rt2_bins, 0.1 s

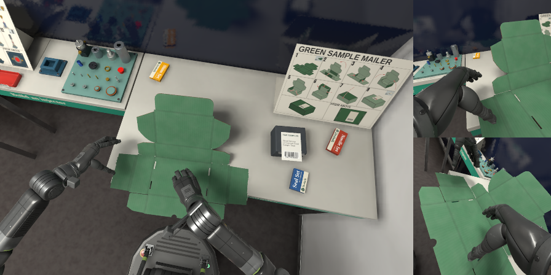R 405 -39 888, 6 6 -100, 76 64 9, 96, tips 15 -12 123, 21 106 124, 4 107 125, -13 107 122, -29 106 101. L 481 240 897, 22 -55 -80, -97 -8 -21, 96, tips 15 12 123, 21 -106 124, 4 -106 125, -13 -107 122, -28 -104 102. Base. Camera 328 -133 1715, 33 6 -94, 18 -98 0

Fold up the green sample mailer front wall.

0 132 126 126 127 128 140 0 128 128 128 128 127 128 128 128 128 128 127 128 128 126 129 120 124 127 133 123 125 8 128 127 128 128 129 128 128 130 128 128 128 128 128 128 128 128 128 128
